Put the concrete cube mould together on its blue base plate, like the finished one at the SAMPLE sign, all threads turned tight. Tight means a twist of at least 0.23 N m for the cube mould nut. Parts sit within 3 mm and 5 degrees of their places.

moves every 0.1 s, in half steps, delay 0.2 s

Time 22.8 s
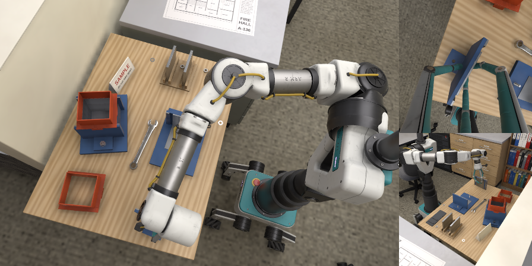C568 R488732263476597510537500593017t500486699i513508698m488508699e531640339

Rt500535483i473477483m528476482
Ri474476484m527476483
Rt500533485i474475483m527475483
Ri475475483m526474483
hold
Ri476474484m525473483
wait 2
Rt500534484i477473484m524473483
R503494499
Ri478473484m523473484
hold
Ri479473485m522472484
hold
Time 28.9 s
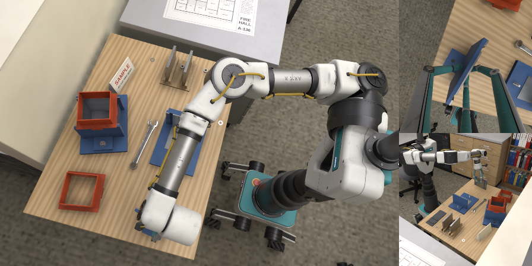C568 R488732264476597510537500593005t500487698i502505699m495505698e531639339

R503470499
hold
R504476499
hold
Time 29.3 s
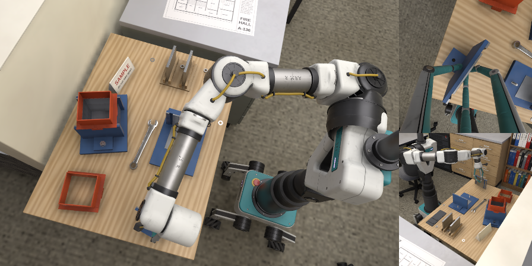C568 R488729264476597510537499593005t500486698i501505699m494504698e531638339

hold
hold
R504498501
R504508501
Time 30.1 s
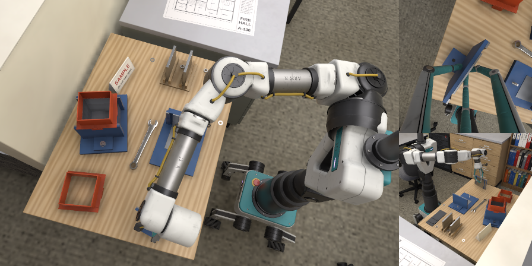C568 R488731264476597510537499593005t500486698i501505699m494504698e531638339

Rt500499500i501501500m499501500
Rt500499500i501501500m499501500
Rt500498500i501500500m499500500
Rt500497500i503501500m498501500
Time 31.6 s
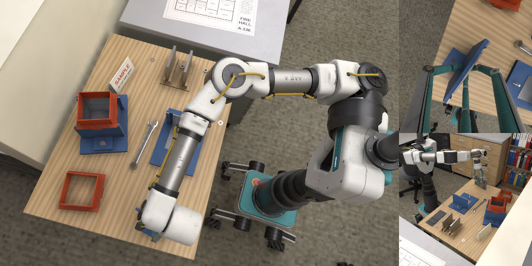C568 R488732264476597510537500593010t500482700i505506700m492505700e531639339

R501496498t500535485i461475473m539477475
R503488499
R503480499
R503474499
R503468499
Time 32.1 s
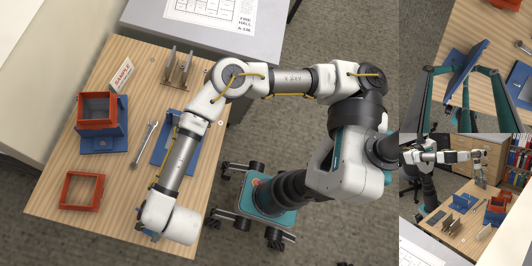C568 R488732264476597510537500593005t500486698i501505699m494504698e531640339

R503470499
Ri465475475
R504476499
hold
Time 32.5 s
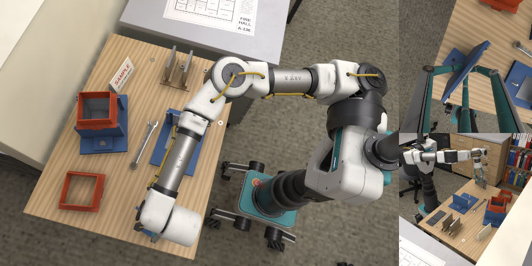C568 R488729264476597510537499593005t500485698i500505699m494503698e531638339

hold
hold
hold
R504488501
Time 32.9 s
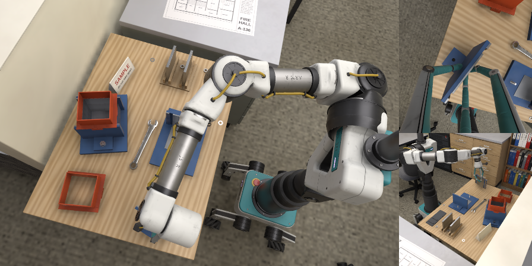C568 R488728263476597510537499593005t500485698i500505699m494504698e532637339

hold
hold
hold
R505478504
R505468508497498501500
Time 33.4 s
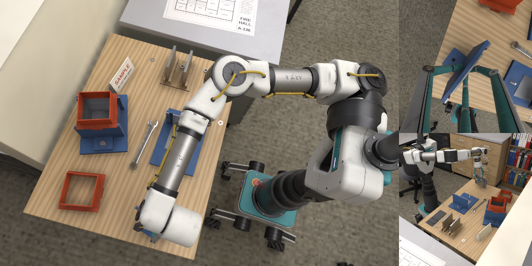C568 R488728264476597510537499593005t500485698i500505699m494503698e532637339

R509456522497496501500
R512450536497494501500
R515444559499492502500
R520442575500490500500
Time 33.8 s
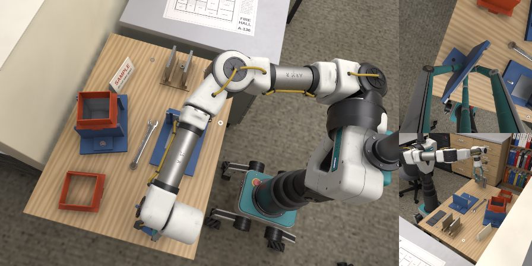C568 R489725265476597509535500594005t500485698i500505699m494503698e532636341

R524442592500490500500
R525442601498490499500e518466609
R528446606498488499500e525466613
R529450608498488499500e531468613
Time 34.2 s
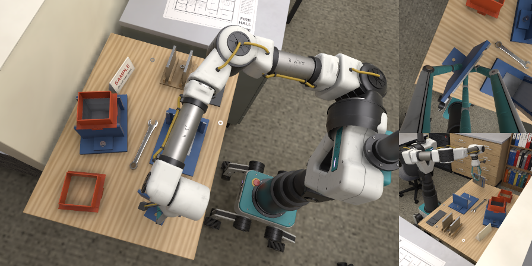C568 R491717278475597508530500595005t500485698i500505699m494503698e533630354

R528456610500488500500e537476615
R528460610500488500500e543484617
R528466612500488500500e548490615
R528474610500488500500e551496607
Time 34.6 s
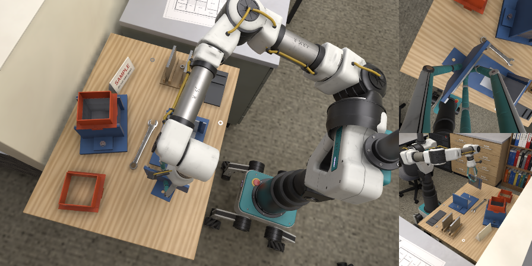C568 R495710296475597506523500597005t500485698i500505699m494503698e538624374

R526486605500490500500e553502602
R525498596500490500500e553510596
R522516576500492500500e541520574
R516530555500492500500e530524553
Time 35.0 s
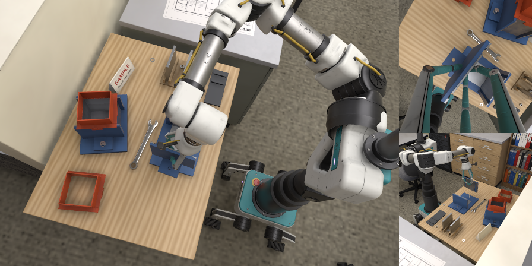C568 R499708315474597504517500599005t500485698i500505699m494503698e546623393

R511540527e513530530
R505540510e502524511
R504534499e497522503
R501524496e497520503
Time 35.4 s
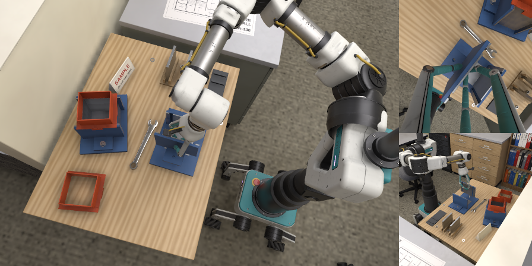C568 R502715324474597503512500599005t500486698i500505699m494504698e551627403

Re501510504
R504498499
R503490499
hold
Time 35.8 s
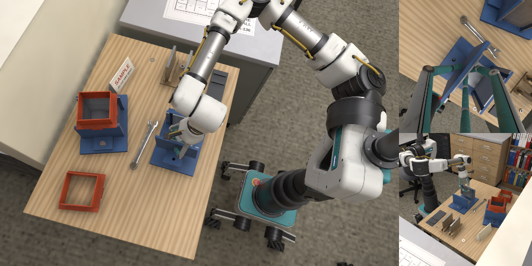C568 R501721324474597503513500599005t500485698i500505698m493503698e550630403

hold
hold
hold
hold
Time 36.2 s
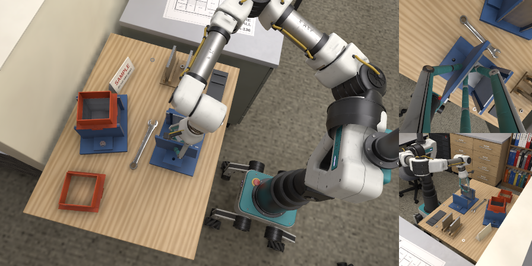C568 R501721325474597503512500599005t500485698i500505699m494503698e550630403

R504488495
hold
hold
R504488495
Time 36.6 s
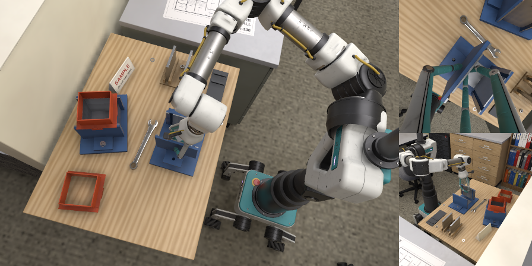C568 R501721325474597503513500599005t500485698i500505699m493503698e550630403

hold
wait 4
R503490497499498502500
R501492496
R501496498500496500500
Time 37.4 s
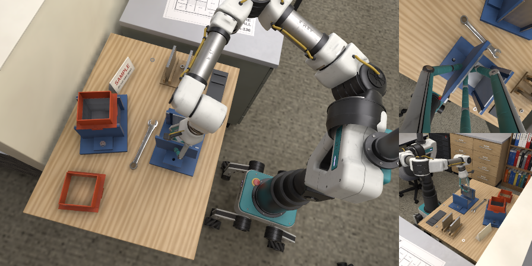C568 R502721324474597503512500599005t500485698i500505698m493503698e550630403

R501498498
R501500496
R501500496
R503502497
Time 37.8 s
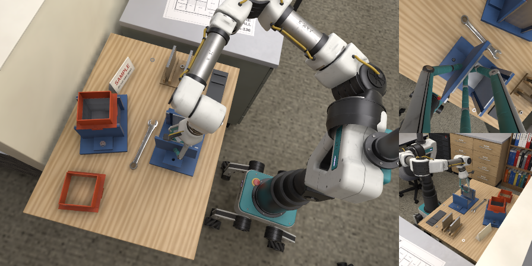C568 R501722324474597503511500599005t500485698i500505698m493503698e550631403

R503502497
R503502497
R503496497
hold
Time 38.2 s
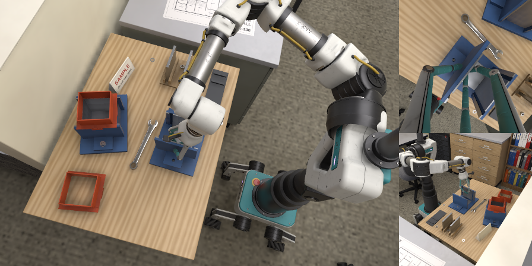C568 R501724324475597503511500599005t500485698i500505699m494503698e550632403

hold
R503496497
R503504497
R505510498
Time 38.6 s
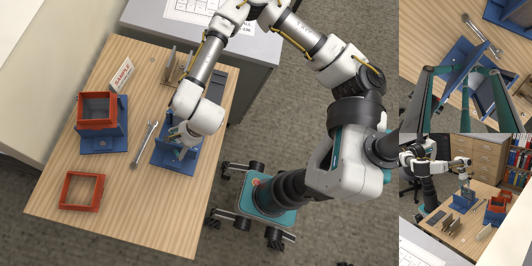C568 R501725324474597503511500599005t500485698i500505698m493503698e549632403

R505508498
R507502498499500504500
R507500498
hold
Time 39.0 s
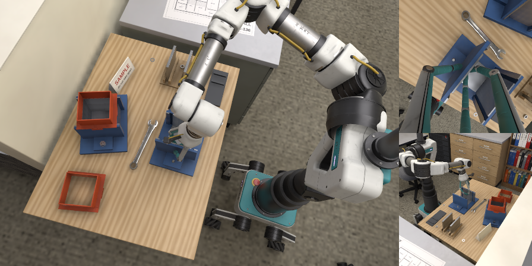C568 R501728324474597503511500599005t500485698i500505698m493503698e549634402

hold
hold
R503488497
hold
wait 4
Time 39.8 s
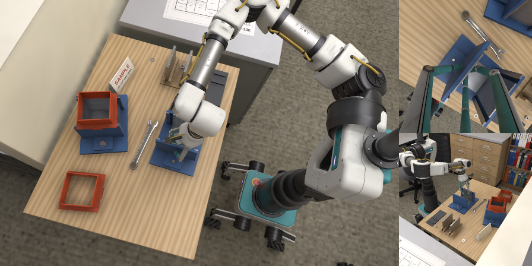C568 R501729324473596503511500599005t500485698i500505698m494503698e549634403

hold
Ri466475475m537478476
R503498499500500500500t500523491i476482484m526484485
Rt500507498i495495497m506495497
Rt500499500i504500500m497500500
Rt500499500i505501500m496501500
Rt500499500i505501500m496501500
Rt500499499m497501500
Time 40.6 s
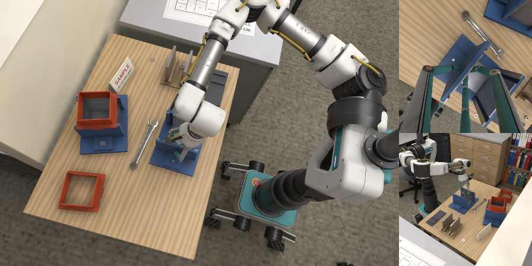C568 R501729324473596503511500599009t500483699i502506699m491504698e549635403

Rt500494500i508503501m493504501
Rt500489501i517506501m491505501
Rt500492501m493505501
R501498496t500498500i509503500
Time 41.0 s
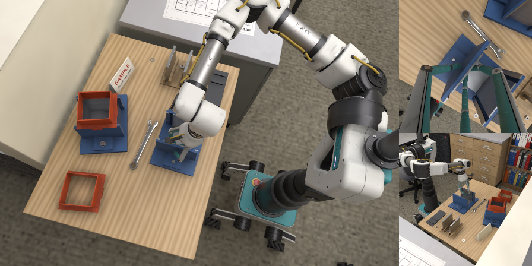C568 R502729324473596503511500599016t500481698i507507699m487506699e549635403

R501490496t500503500i501500500
R501466496t500504500
R503436499499500502500t500503500i499499500
R503408503499504504500t500502500i499499500
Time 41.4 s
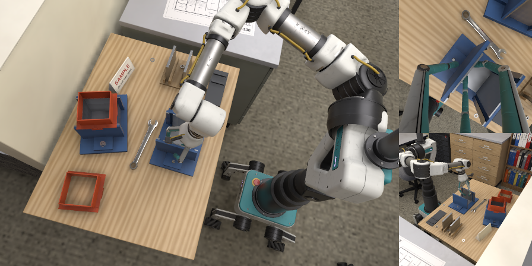C568 R502729324473596503511500599035t500474699i521512699m480511699e549635403

R502398511495512507500
R502414530490522509500
R501438549487532512500
R503460569484538514500e565494568
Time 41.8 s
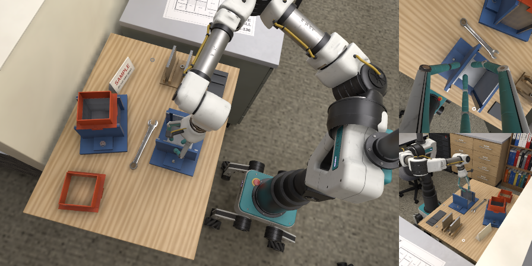C568 R502716325471596502513502599032t500478699i520511699m480511700e552629405

R501472575483542513500e570496570
R502478577483542511500
R501480579484542509500
R501484579487544508500
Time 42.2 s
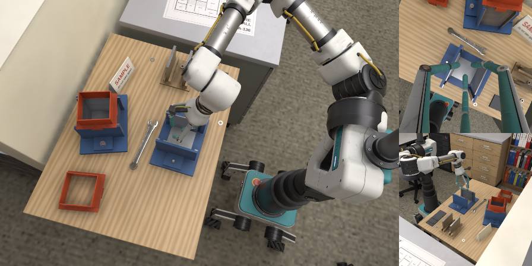C568 R501707335465594500532512594032t500478699i519511699m480511700e562626415

R499486580487544506500
R499488578488544504500
R499488578488544504500
R499488578489544502500
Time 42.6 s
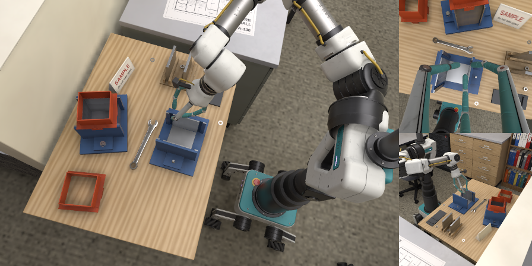C568 R501705349460592501553522582032t500478699i519511699m480511700e573627424

R499490580490544503500
R499490580490544503500e551508529
R499492580490542503500e552506527
R499492580490542503500
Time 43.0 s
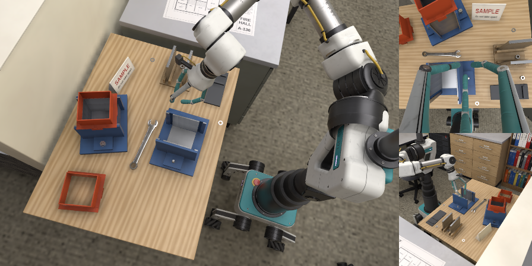C568 R500703363459591505572529563032t500478699i519511699m480511700e582630431

R499492580490544503500
R499492578490544503500
R498494578490544503500
R498494578490544503500
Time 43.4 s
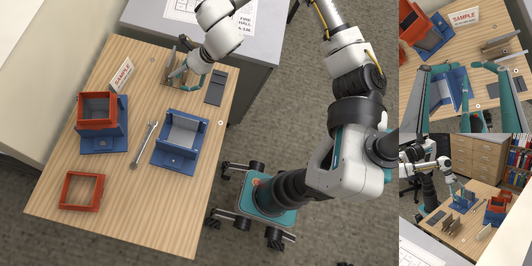C568 R500702377460591509585533542032t500478699i519511699m480511700e590631435

R499496580492544504500
R499496580492544505500
R499496580491542507500e540510514
R498496576491542507500
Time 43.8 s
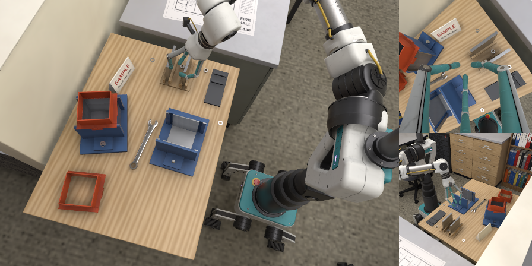C568 R500702393461591515592537514032t500478699i519511699m480511700e598633438

R500498572491538507500
R499498561491534507500
R499500549494526506500
R501498528496516505500
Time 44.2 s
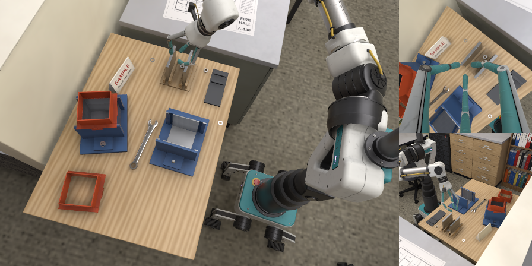C568 R499701405462591518591540492032t500478699i519511699m480511700e602634439

hold
hold
hold
hold
